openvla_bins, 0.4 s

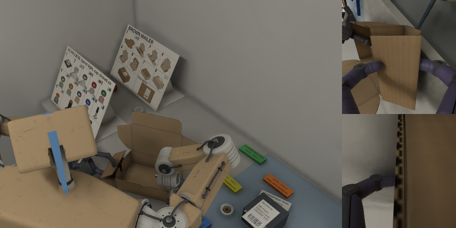R 29 286 1485, 16 30 94, -96 -19 22, 4, tips 0 -11 129, 0 10 130. L -241 224 1489, 78 60 19, -55 52 66, 53, tips 0 36 133, 0 -34 133. Base. Camera 1983, 0 -76 -65

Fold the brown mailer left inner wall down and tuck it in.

128 128 128 128 128 128 0 128 128 128 128 128 128 147 116 123 130 123 135 106 128 127 127 128 128 128 128 128 128
